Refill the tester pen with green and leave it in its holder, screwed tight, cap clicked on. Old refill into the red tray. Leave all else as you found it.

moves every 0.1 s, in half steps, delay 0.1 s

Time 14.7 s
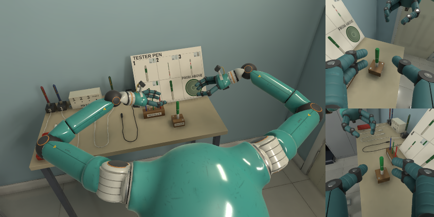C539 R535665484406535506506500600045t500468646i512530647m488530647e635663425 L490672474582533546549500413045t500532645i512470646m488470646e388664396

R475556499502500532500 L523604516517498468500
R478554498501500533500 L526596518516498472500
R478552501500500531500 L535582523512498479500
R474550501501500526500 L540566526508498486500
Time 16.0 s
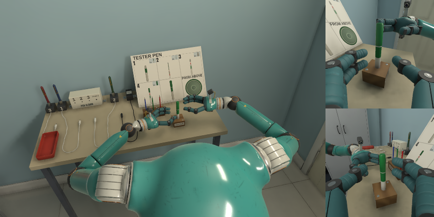C539 R521684485400502506506500600045t500468646i512530647m488530647e623696421 L500697480587507549549500413045t500532645i512470646m488470646e405701392

L536518526
L537516527t500495500i500504500m500504500
L526510518t500496500i500504500m500504500e520498521
L514504508t500496500i500504500m500504500
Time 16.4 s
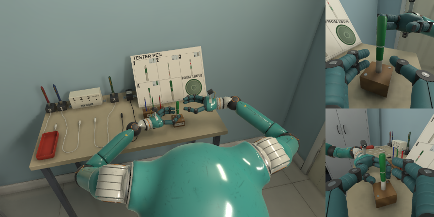C539 R522684485400502506506500600045t500468646i512530647m488530647e623695421 L507700485587507548549500413035t500526645i512474646m488474646e411703397

Lt500496500i500504500m500504500
Lt500496500i500504500m500504500
Lt500496500i500504500m500504500
Lt500496500i500504500m500504500
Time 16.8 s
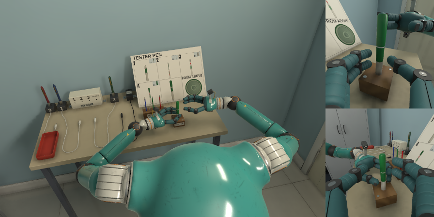C539 R521684485400502506506500600045t500468646i512530647m488530647e623695421 L508701485587507549549500413024t500521645i512479646m488479646e411703397

Lt500496500i500504500m500504500
Lt500496500i500504500m500504500
Lt500496500i500504500m500504500
Lt500496500i500504500m500504500
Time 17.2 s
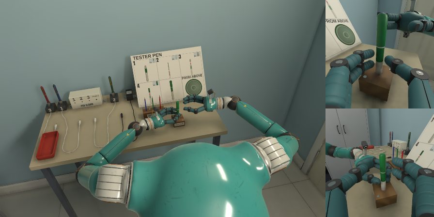C539 R521684485400502506506500600045t500468646i512530647m488530647e623695421 L508701485587507549549500413016t500516645i512483646m488483646e411703397

Lt500496500i500504500m500504500
Lt500496500i500504500m500504500
Lt500501500i500504500m500499500
Lt500487494i500510496m500510496
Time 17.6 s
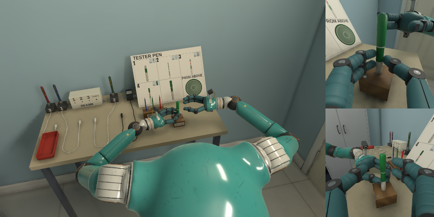C539 R521684485400502506506500600045t500468646i512530647m488530647e623695421 L508701485587507549549500413011t500514646i512486647m488486647e411703397

Lt500473484i500520490m500520490
Lt500464476i500527485m500528485
Lt500466477i500527485
Li500528484
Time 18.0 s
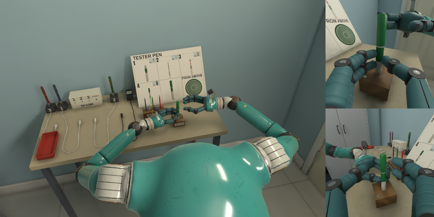C539 R521684485400502506506500600045t500468646i512530647m488530647e623695421 L508701485587507549549500413005t500510643i512488646m488488645e411703397

Lt500469479
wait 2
R479504508t500505500i500495500m500495500
R457506514502500501500
R456504511t500505500i500495500m500495500
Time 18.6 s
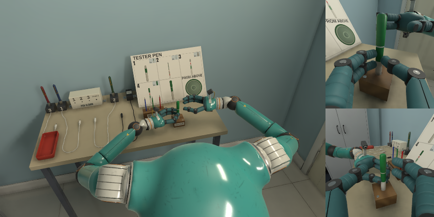C539 R517685486400502506506500600038t500472646i512527647m488527647e619696424 L508701485587507549549500413005t500510643i512488646m488488645e411703397

R469502505t500505500i500495500m500494500
R485502502t500505500i500495500m500495500
Rt500505500i500495500m500494500
Rt500505500i500495500m500494500
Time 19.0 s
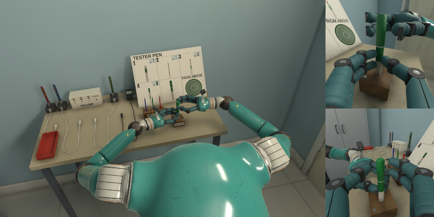C539 R513686487400502506506500600028t500477645i512522647m488522647e616697426 L508701485587507549549500413005t500510643i512488646m488488645e411703397

Rt500505500i500495500m500494500
Rt500505500i500495500m500494500
Rt500505500i500495500m500494500
Rt500505500i500495500m500494500
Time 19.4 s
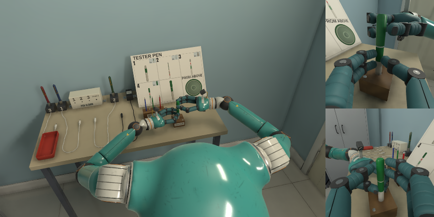C539 R513686487400502506506500600015t500484645i512516647m488515647e616697426 L508701485587507549549500413005t500510643i512488646m488488645e411703397

Rt500505500i500495500m500500499
Rt500506497i500495498m500493497 Lt500470480i500529483
Rt500520490i500484493m500482492
Rt500532480i500474486m500472486
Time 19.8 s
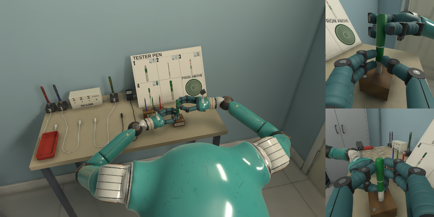C539 R513686487400502506506500600009t500487645i512513646m488513646e616697426 L508701485587507549549500413005t500510643i512488646m488488645e411703397

Rt500535476i500471484m500470483
Rm500470484
hold
Rt500533478
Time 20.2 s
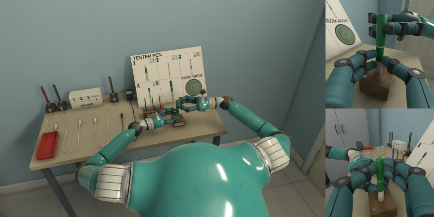C539 R513686487400502507507500600008t500488644i512513646m488513646e616697426 L508701485587507549549500413005t500510643i512488646m488488645e411703397

hold
hold
Li500522488m500522488
hold
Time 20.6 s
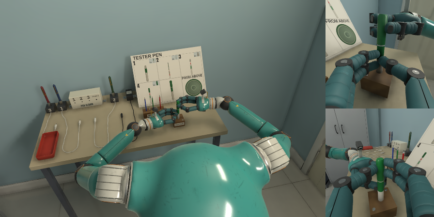C539 R513686487400502507507500600008t500489644i512514646m488513647e616697426 L506701484587507549549500413000t500506641i512492644m488492644e410703397

hold
R496500502 L510502506
R498498508 L509504508
R498496511 L511510509
R498490511 L511516509502500501500
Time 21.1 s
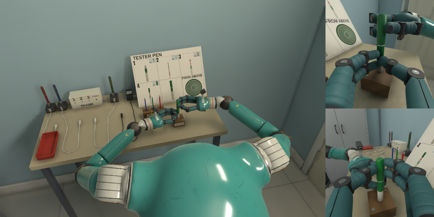C539 R513685488400502506506500600008t500488644i512514646m488512646e616697426 L506701485587507549549499413000t500506641i512492644m488492644e411703397

R498484511 L511520509
R498478511 L511522509
R499472509501502503500 L511524509
R499486509t500532479i500470483m500470483
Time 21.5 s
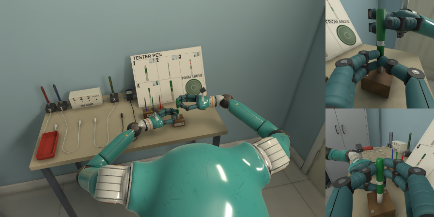C539 R513682488400502506506500600008t500488644i512513646m488512646e616695427 L506701485587505549549500413000t500506641i512492644m488492644e412705396

R499492509
R500500507 L511522509
R501506503 L512516507
R501510498 L511512504
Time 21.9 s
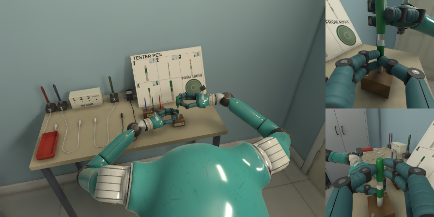C539 R513681488400502507507500600008t500488644i512513646m488512646e616695427 L506701484587505549549500413000t500506641i512492644m488492644e412704396

R499514497 L511506504
R500512496 L511502504
R499508497
hold
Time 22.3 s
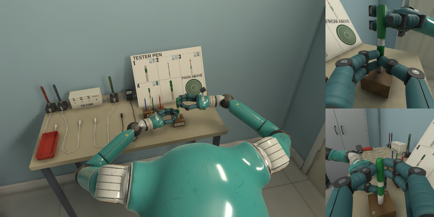C539 R513683487400502507507500600008t500488643i512513646m488513647e617696426 L507701484587507549549500413000t500506641i512492644m488492644e411703396

hold
Rt500531480
Lt500482490i500514493m500514493
L510502503t500501500i500499500m500499500
Lt500515504i500488502m500488502
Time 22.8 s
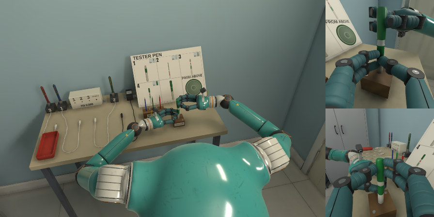C539 R513683487400502507507500600008t500488644i512513646m488513647e617696426 L507701484587507549549501413000t500506641i512492644m488492644e411703396

Lt500518505i500485503m500485503
Lt500519505i500485503m500485503
Lt500509502i500493501m500494501
L500500500t500501500i500499500
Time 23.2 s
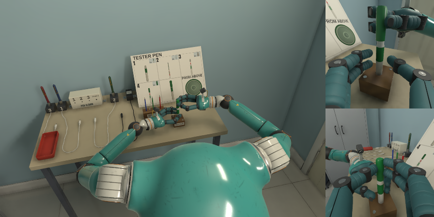C539 R513683487400502507507500600008t500488644i512513646m488513647e617696426 L508701485587507549549500413030t500525646i512477647m488477647e411703397

Lm500501500
hold
hold
Lt500499500
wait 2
Lt500495500i500505500m500505500
Lt500495500
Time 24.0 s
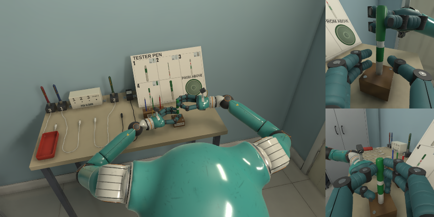C539 R513683487400502507507500600008t500488644i512513646m488513647e617696426 L508701485587507549549500413026t500522646i512479647m488479647e411703397

L502498501t500495500i500505500m500505500
Rt500531481i500469482m500469482 Lt500495500i500505500m500505500
L500500500t500495500i500505500m500505500
Lt500495500i500505500m500505500
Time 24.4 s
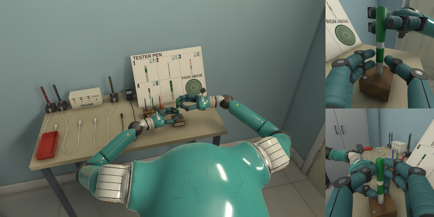C539 R513683487400502507507500600008t500488644i512513646m488513646e617696426 L508701485587507549549500413013t500515646i512485647m488485647e411703397

Lt500495500i500506500m500506500
Lt500493497i500506498m500506498
Lt500478488i500516492m500517492
Lt500467478i500526485m500526485
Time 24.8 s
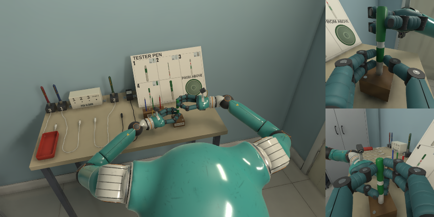C539 R513683487400502507507500600008t500488644i512513646m488513646e617696426 L508701485587507549549500413008t500513646i512487647m488488647e411703397

Lt500464475i500529483m500529483
Li500529484m500530483
hold
Lt500466477
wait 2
R500504500t500526486i500473486m500473486
R500504500499500497500t500521490i500478489m500477489
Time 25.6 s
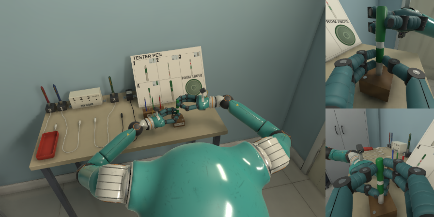C539 R513684487400502507507500600008t500488644i512513646m488512647e616696426 L508701485587507549549500413006t500512645i512488646m488488646e411703397

R500502500499500486500t500516494i500482492m500481492
R498498499499500474500t500510496i500487494m500486494
R498496499498500468500t500508498i500490496m500490496
R498496499498500468500t500507498i500493497m500492497
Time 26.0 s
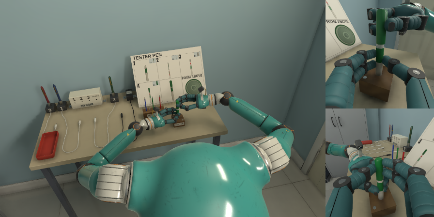C539 R512684487402518507507500600010t500485646i512512645m488512646e620686430 L508701485587507549549500413006t500512645i512488646m488488646e411703397

R500496500498500468500t500507498i500495498m500493498
R500496500498500468500t500507498i500496499m500495498
R497496501499500467500t500506498i500497499
R497492501500500469500m500496498e491436527
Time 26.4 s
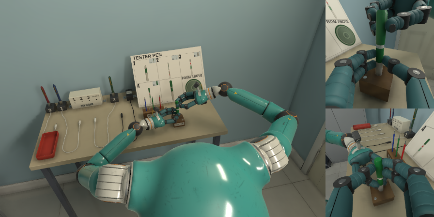C539 R512684487409541506507500600010t500485646i512512646m488511646e621672436 L508701485587507549549500413006t500511644i512488646m488488646e411703397

R499476502500500481500t500505498m500497499e494450518
R500460500m500499500e496466511
R507454500t500503498i500498499m500501500
R515460498
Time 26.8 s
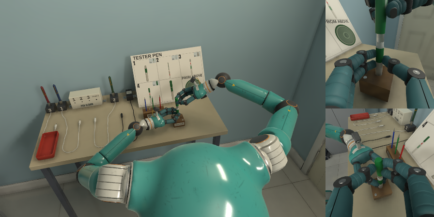C539 R512676487413548506507500600009t500485646i512513646m488510646e621663438 L508701485587507549549500413006t500511644i512488646m488488646e411703397

R536476498
R558502497t500503499m500499500
R563532496
R559556495
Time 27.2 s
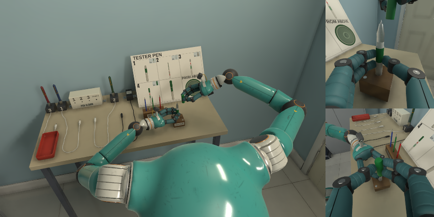C539 R525678486413548506507499600010t500485645i512513646m488511646e627663433 L508701485587507549549500413006t500511644i512488646m488488646e411703397

R553572497
R547580495
R535580495
R524576498
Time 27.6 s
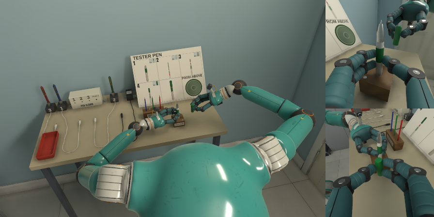C539 R534693485413548506507499600009t500485645i512513646m488511646e633670425 L508701485587507549549500413006t500511644i512488646m488488646e411703397

R513572498498500499500e499530490
R504566500e497524493
R500542500
hold
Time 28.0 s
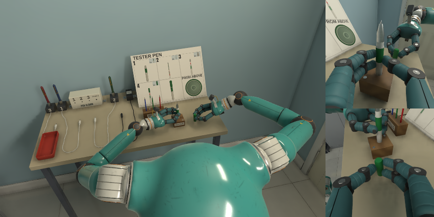C539 R535706485413549506507500600009t500485645i512513646m488511646e633676424 L508701485587507549549500413006t500512644i512488646m488488646e411703397

hold
R500500500
hold
R500506500
R500512500
R500514500
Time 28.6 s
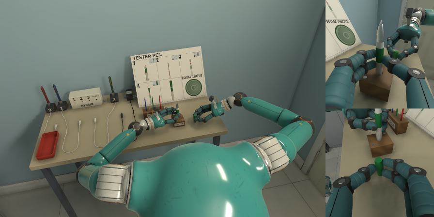C539 R535708485413549506507500600009t500485645i512513646m488511646e633676424 L508701485587507549549500413006t500511644i512488646m488488646e411703397

R500510500
R500506500
hold
hold
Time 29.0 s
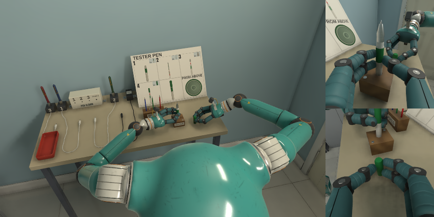C539 R535709485413549506507500600009t500486645i512513646m488511646e632677423 L508701485587507549549500413006t500511644i512488646m488488646e411703397

Ri500498499m500501500
Rt500501500i500499500m500501500
Rt500499500i500501500
Rt500497500i500502500m500502500
Rt500496500i500503500m500504500
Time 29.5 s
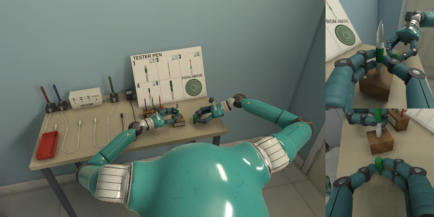C539 R535709485413549506507500600011t500485645i512514646m488511646e632677423 L508701485587507549549500413006t500511644i512488646m488488646e411703397

Rt500495500i500505500m500505500 Lt500467478m500531482
Rt500490500i500511500m500513500
Ri500509500
hold
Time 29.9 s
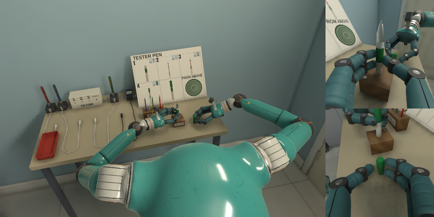C539 R535709485413549506507500600030t500475645i512523646m488522646e632677423 L508701485587507549549500413006t500512645i512488646m488488646e411703397

hold
Rt500499500
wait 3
R500496500
R498480499
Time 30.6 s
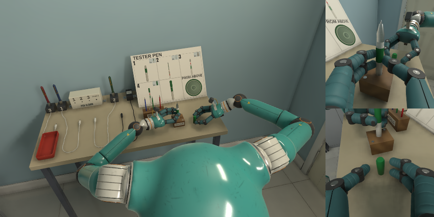C539 R535709485413549506507500600035t500473645i512526646m488526646e632677424 L508701485587507549549500413006t500512645i512488646m488488646e411703397

R497460498500502500500
R488452497500510500500 L496500502
R480452495500516500500 L493500503
R468452491500524500500 L495500501
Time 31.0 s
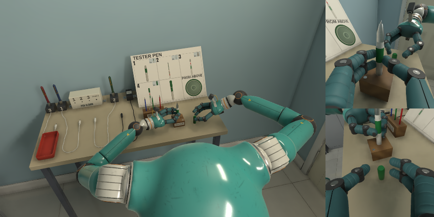C539 R533701485413549510512500599035t500473645i512526646m488526646e634671424 L508701485587507549549500413006t500512645i512488646m488488646e411703397

R461452488499530497500 L495500501
R458452489499530497500
R457452491500528500500
R455452497499522502500
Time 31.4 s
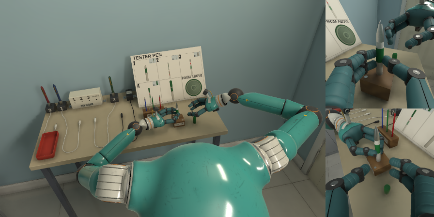C539 R525690483418550528532499595035t500473645i512526646m488526646e635658426 L508701485587507548548500413006t500512645i512488646m488488646e411703397

R455452506499516502500
R470470508500510500500
hold
hold
